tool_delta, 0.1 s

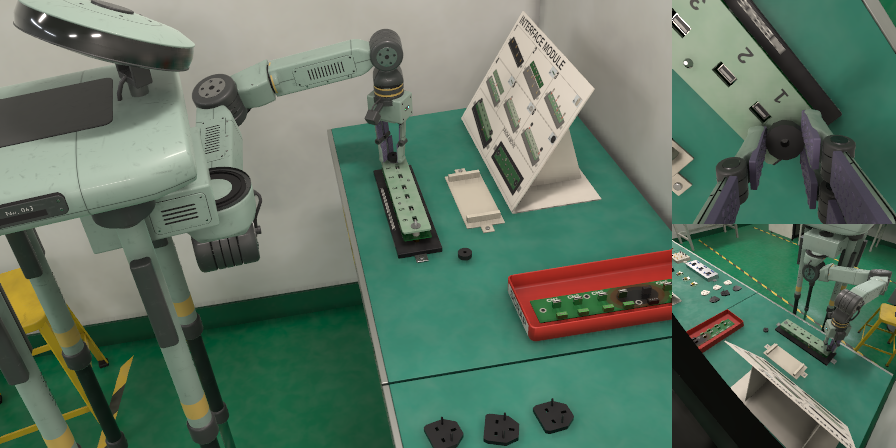R 33 866 1421, 0 100 0, -83 0 56, 25. Base. Camera 939, -7 59 80, 99 11 0

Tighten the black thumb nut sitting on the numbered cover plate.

R500500500500500549513 B500500500
